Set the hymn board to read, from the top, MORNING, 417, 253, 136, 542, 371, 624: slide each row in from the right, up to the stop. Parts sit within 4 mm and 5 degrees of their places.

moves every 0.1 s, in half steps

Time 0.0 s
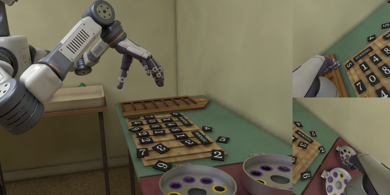C515 R493542456500600500598500519096t515488623i521606624m504606625r487607622l472604602e426540398 L485558595500600500402500481096t515512623i521394624m504394625r488393622l472396602e408549640

hold
R500504500 L500504500
R500516500e500516500 L500516500e500516500
R500534500e500534500 L500534500e500534500
R500550500e498548499 L500550500e500548500
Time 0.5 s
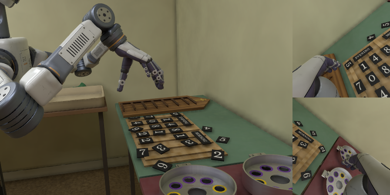C515 R493545456500600500598500519096t515488623i521606624m504606625r487607622l472604602e426543397 L485561595500600500402500481096t515512623i521394624m504394625r488393622l472396602e407552641

R502558501e495550496 L502558501e497552500
R500554500e497548498 L500554500e497550500
R500550500e498546499 L500550500e497548500
R500542500e500544500 L500542500e500542500
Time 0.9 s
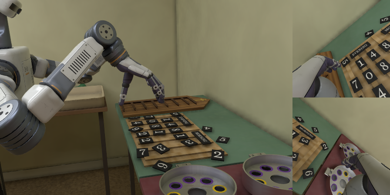C515 R493556456500600500598500519096t515488623i521606624m504606625r487607622l472604602e425552397 L485572595500600500402500481096t515512623i521394624m504394625r488393622l472396602e407562641

R500542500e500542500 L500542500e500542500
R500540500e502542501 L500540500e500542500
R500538500e502540501 L500538500e500540500
R500534500e503538502 L500534500e503538500
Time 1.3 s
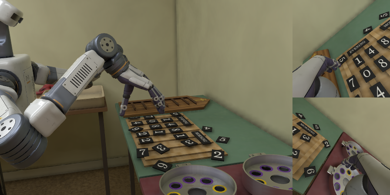C515 R493564456500600500598500519096t515488623i521606624m504606625r487607622l472604602e425560397 L485580595500600500402500481096t515512623i521394624m504394625r487393622l472396602e407570641

R500522500e508534503 L500522500e506530499
hold
R500500500 L500500500
hold
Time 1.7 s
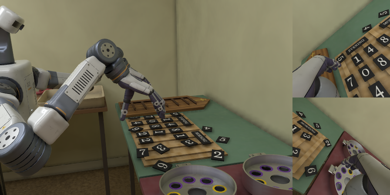C515 R493567456500600500598500519096t515488623i521606624m504606625r487607622l472604602e427565398 L486583595500600500402500481096t515512623i521394624m504394625r488393622l472396602e408574640

hold
hold
B500500499
B501500493
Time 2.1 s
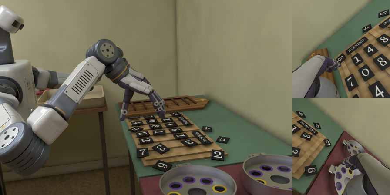C515 R493567456500600500598500519096t515488623i521606624m504606625r487607622l472604602e426565398 L485583595500600500402500481096t515512623i521394624m504394625r488393622l472396602e408574640

B503500482
B505500468
B506500455
B508501444
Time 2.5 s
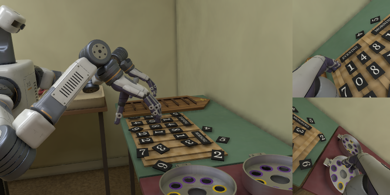C515 R489567445500600500599500511096t515488623i521606624m504606625r487607622l472604602e418565392 L493583584500600500401500489096t515512623i521394624m504394625r487393622l472396602e419574635

B510501435
B511501428
B511502424
B511503421
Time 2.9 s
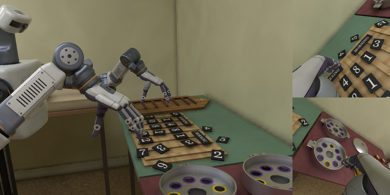C515 R476567419500600500600500490096t515488623i521606624m504606625r487607622l472604602e395565382 L508583555500600500400500509096t515512623i521394624m504394625r488393622l472396602e446574620

B511503422
B510503426
B509504431
B508504440
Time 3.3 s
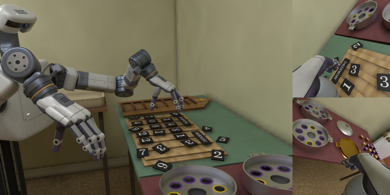C515 R456567396500600500595500469096t515488623i521606624m504606625r487607622l472604602e369565378 L516583522500600500405500531096t515512623i521394624m504394625r488393622l472396602e470574599

B507504449
B505503461
B503502474
B501501488
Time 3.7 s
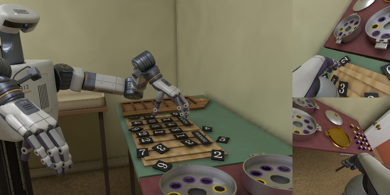C515 R443567386500600500591500458096t515488623i521606624m504606625r487607622l472604602e354565378 L518583503500600500409500542096t515512623i521394624m504394625r488393622l472396602e481574586

hold
hold
hold
hold
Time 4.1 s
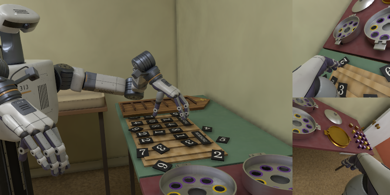C515 R442567386500600500590500457096t515488623i521606624m504606625r487607622l472604602e353565378 L518583503500600500409500542096t515512623i521394624m504394625r488393622l472396602e482574585

hold
hold
hold
Li499500500m500504500
Li498500500m500524497r500516501l500505502
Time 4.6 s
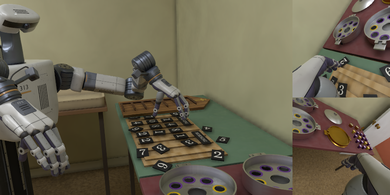C515 R442567386500600500590500457096t515488623i521606624m504606625r487607622l472604602e353565378 L518583503500600500409500542096t515512623i521394624m504397625r488394622l472396602e482574585

Li496500500m501550480r500543492l502529507
Li495500500m502554456r502562465l506558491
Lm502533457r503547448l507558463
Lm501512474l505532455
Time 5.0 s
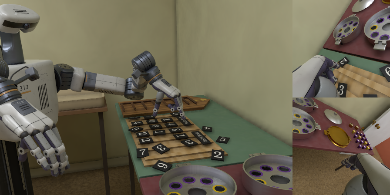C515 R442567386500600500590500457096t515488623i521606624m504606625r487607622l472604602e353565378 L518583503500600500409500542072t515512623i515396624m506455581r490460579l479461582e482574585

hold
Lm500501495l500499487
Lt500497501i500503501r500499496
L509506507503494500500t500488501i500512501r500499496l500500497
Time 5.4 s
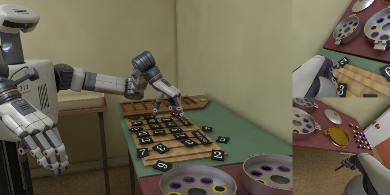C515 R442567386500600500590500457096t515488623i521606624m504606625r487607622l472604602e353565378 L518583503500600500409500542068t515511624i515398625m506456575r490460568l479461560e482574585

L523516516507488498500t500489501i500512501
L536526526511480496500t500487500i500511499
L545534533512476494500t500489500i500510500
L553540539515472494500t500488500i500511500
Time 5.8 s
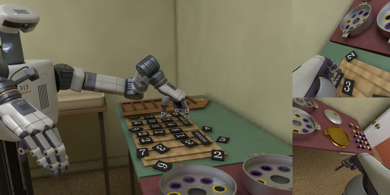C515 R442567386500600500590500457096t515488623i521606624m504606625r487607622l472604602e353565378 L525588508502600507404500529043t515494624i515415626m506456574r490460566l479461560e482574585

L561542543517468495500t500494500i500505500
L563544542518466496500t500496500i500504500
L565546543520466498500t500496500
L562546544520468498500
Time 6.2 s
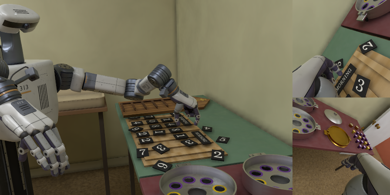C515 R442567386500600500590500457096t515488623i521606624m504606625r487607622l472604602e353565378 L538597518501598520400499507034t515487624i515420626m506456574r490460566l479461560e482575583

L561544543518468499500t500501500i500501500
L556542539516470500500t500495499i500508499m500500499r500500499l500500499
L548544533514474501500t500498500i500502500m500501500r499500500
L540542527513480500500i500499500l501500500
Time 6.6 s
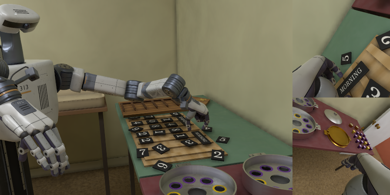C515 R442567386500600500590500457096t515488623i521606624m504606625r487607622l472604602e353565378 L548606526495595530401499487029t515484624i515424625m506457574r490460566l478461559e483576578

L531538522510484500500
L522532514506490499500
L512526507503494500500r501500500e499502494
L505516504
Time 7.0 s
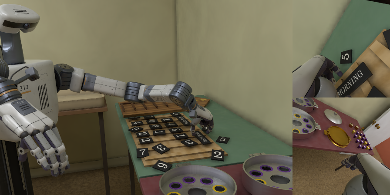C515 R442567386500600500590500457096t515488623i521606624m504606625r487607622l472604602e353565378 L552612528493594534402499480030t515485624i515422625m506457574r490460566l479461559e483577574

L502506501
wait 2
L500500500
L500506500t500495500i500505500
L499520502501498498500
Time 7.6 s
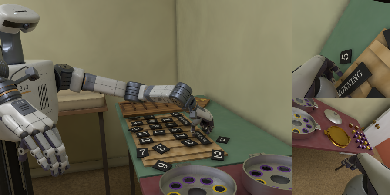C515 R442567386500600500590500457096t515488623i521606624m504606625r487607622l472604602e353565378 L552613528493594534402500480029t515484624i515423625m506457574r491460566l479461560e483577575

L499528502502498497500t500495500i500505500
L500522500t500496500i500505500m500499500
Lt500496500i500505500
Lt500496500i500505500
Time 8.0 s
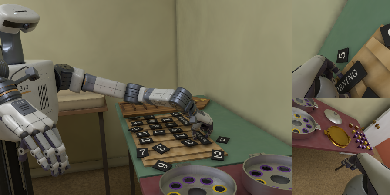C515 R442567386500600500590500457096t515488623i521606624m504606625r487607622l472604602e353565378 L552616528494594535402501479020t515478625i515429626m506456574r491460566l479461560e482579574

Lt500499500i500501500
Lt500496499i500505499m500500499r500500499l500500499
L500494503t500493498i500508498m500500497r500500497l500500497
L501480506
L502466520t500492499i501508499m500500497r499500497l501500497
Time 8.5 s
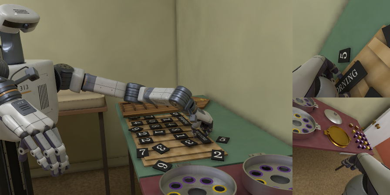C515 R442567386500600500590500457096t515488623i521606624m504606625r487607622l472604602e353565378 L552614529494594535402501480019t515478624i515431625m506456571r491460563l479461557e483578575

L505454545m500500497r499500497l501499498
L511458577497500500500m500500497r500500497l500499498
L516470609i501508498m500500497r500500497l500500498
L517488628496500499500m500500497r500499497l500500498e475486600
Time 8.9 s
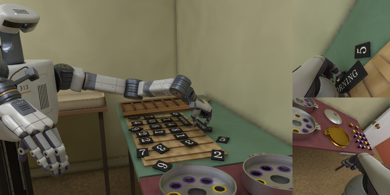C515 R442567386500600500590500457096t515488623i521606624m504606625r487607622l472604602e353565378 L555607546494594533402501480019t515477625i515431626m506456568r490460560l479460554e481575585

L519498634496500499500e469484601
L519500634496500499500m500500497l500499499
L517498633496500499500
L517498633m500499499r500499499l500499499
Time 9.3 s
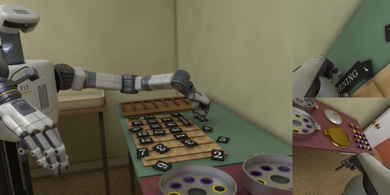C515 R442567386500600500590500457096t515488623i521606624m504606625r487607622l472604602e353565378 L558607572494595531402501480019t515478625i515431625m506456564r490459558l478460553e475572604

L518500636497500500500
L519502634496500499500
L519500634
L517498633497502498500e467478548
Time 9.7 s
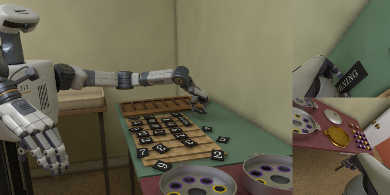C515 R442567386500600500590500457096t515488623i521606624m504606625r487607622l472604602e353565378 L562607599495596528402500480019t515478625i515431625m506455565r490458558l478459552e467569616

L519498634496502499500e472478539
L517500633e479480530
L517504628e485486519
L517508615498500499500
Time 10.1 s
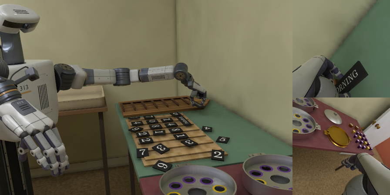C515 R442567386500600500590500457096t515488623i521606624m504606625r487607622l472604602e353565378 L566607625495596526402500480019t515478625i515431625m506455565r490458558l478459552e463565622

L513518594
L509528566498500499500
L506530535
L503522512
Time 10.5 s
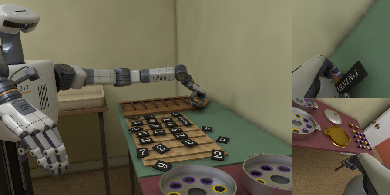C515 R442567386500600500590500457096t515488623i521606624m504606625r487607622l472604602e353565378 L567612636495597525402500480019t515478625i515431625m506455565r490458558l478459552e463566622

hold
L500502500
hold
hold
L498504506494498498500
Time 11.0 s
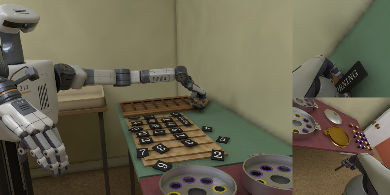C515 R442567386500600500590500457096t515488623i521606624m504606625r487607622l472604602e353565378 L567613637495597525402500480019t515478625i515431625m506455565r490458558l478459552e463566622

L497506513488496496500
L496504522488496496500
L497502523
L497500523
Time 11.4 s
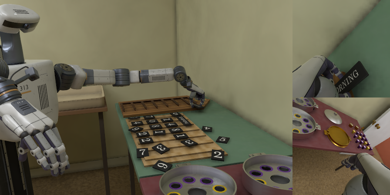C515 R442567386500600500590500457096t515488623i521606624m504606625r487607622l472604602e353565378 L567614640497598519402501478019t515478625i515431625m506455565r490458558l478459552e462566623

L496502522
L496502522
L497502520502500501500
L497502513504500501500
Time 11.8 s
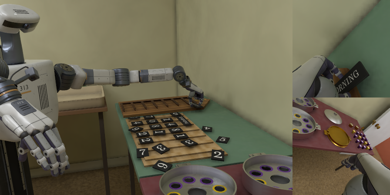C515 R442567386500600500590500457096t515488623i521606624m504606625r487607622l472604602e353565378 L566614644497598519402501478019t515478625i515431625m506455565r490458558l478459552e462566624

L499504504507500501500
L500504500507500501500
hold
hold
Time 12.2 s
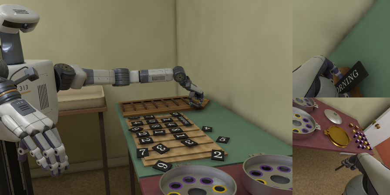C515 R442567386500600500590500457096t515488623i521606624m504606625r487607622l472604602e353565378 L566614645496597523402501479019t515477625i515431625m506455565r490458558l478459552e462566624

L500502503t501494499i500505499
L499500504t500498500i500502500
L499498507t500501500i500499500
L499498502502500501500t499503500i500497500
L509498466505502504500t499505500i500495500
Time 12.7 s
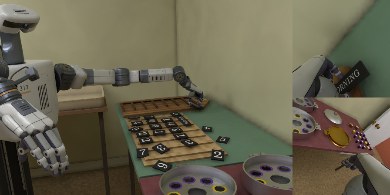C515 R442567386500600500590500457096t515488623i521606624m504606625r487607622l472604602e353565378 L566614646496597523402501478022t515479625i515429626m506455565r490458558l478459552e462566624

L519498424508502506500t499512500i500487500m500501504r500500502l500501503
L525498397511502509500t500509500i500490500m500500506
L515498400513502510500m500500506r500502506
L481498427509502507500m500501505r500501505l500500502
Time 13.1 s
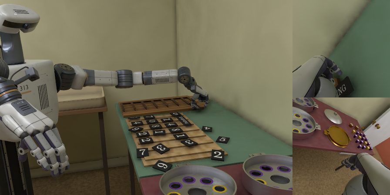C515 R442567386500600500590500457096t515488623i521606624m504606625r487607622l472604602e353565378 L569614629491595530402497480037t515489625i515418626m506456570r490459561l478460555e467568617

L449498458506502505500m500501504r500501505
L447500496r500500502l500500502
L465500516500500503500r500500502
L483500538l501500502
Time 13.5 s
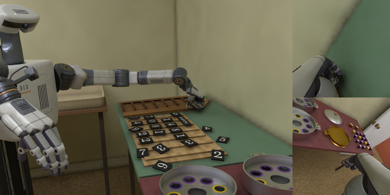C515 R442567386500600500590500457096t515488623i521606624m504606625r487607622l472604602e353565378 L561613625490594533402496481038t515490625i515417626m506457574r490460565l478460557e461567624

L486502553
L485506574
L484506582l500501501
L483506586
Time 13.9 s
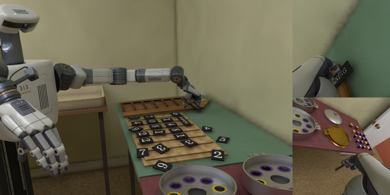C515 R442567386500600500590500457096t515488623i521606624m504606625r487607622l472604602e353565378 L558613637490594533402496481038t515490625i515417626m506457574r490460566l479460558e458565628

L483506583
L484506579
L486506570
L491506554
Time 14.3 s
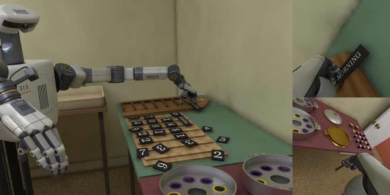C515 R442567386500600500590500457096t515488623i521606624m504606625r487607622l472604602e353565378 L555613651490594533402496481038t515490625i515417625m506457574r490460566l478461559e454563631

L493506538
hold
L497506510
hold
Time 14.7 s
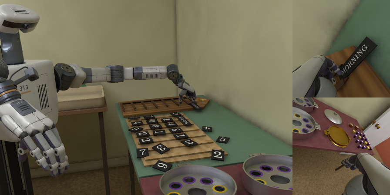C515 R442567386500600500590500457096t515488623i521606624m504606625r487607622l472604602e353565378 L555613656490594533402496481038t515490625i515417625m506457574r490460566l478461559e454562631

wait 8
Li501500500
hold
hold
L502494491499504502500t500503500i500497500
L503480474500510500500i500496500
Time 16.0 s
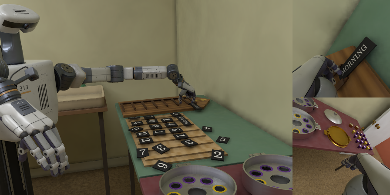C515 R442567386500600500590500457096t515488623i521606624m504606625r487607622l472604602e353565378 L555612654490594533402496482040t515491625i515415625m506457574r490460566l478461559e454562631

L506468444501524498500
L504466417503540500500
L505478397501554498500
L506490395502560497500
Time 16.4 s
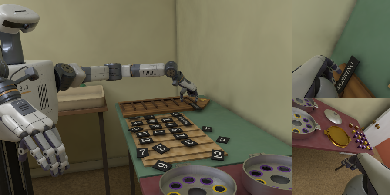C515 R442567386500600500590500457096t515488623i521606624m504606625r487607622l472604602e353565378 L556607638501593536401497510042t515492625i515413625m506457574r490460566l478461559e451559634

L506500395501562496500
L506500395500564497500
L504502394500564497500e500496500
L504500394498564496500
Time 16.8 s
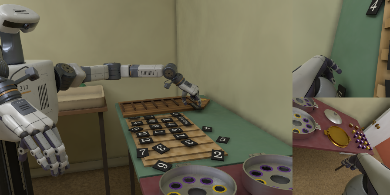C515 R442567386500600500590500457096t515488623i521606624m504606625r487607622l472604602e353565378 L558607617518593533414499552042t515492625i515413625m506457574r490460566l478461559e450559635

L505500397498562496500
L505502400498562496500
L505502400498564496500
L506500398498564496500
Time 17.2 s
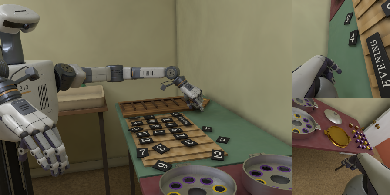C515 R442567386500600500590500457096t515488623i521606624m504606625r487607622l472604602e354565378 L559607596533592520444501583042t515492625i515413625m506457574r490460566l478461559e453562632

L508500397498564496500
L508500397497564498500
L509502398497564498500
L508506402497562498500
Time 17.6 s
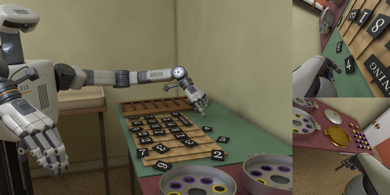C515 R442567386500600500590500457096t515488623i521606624m504606625r487607622l472604602e354565378 L561607575540592503484504599042t515492625i515413625m506457574r490460566l478461559e462568622

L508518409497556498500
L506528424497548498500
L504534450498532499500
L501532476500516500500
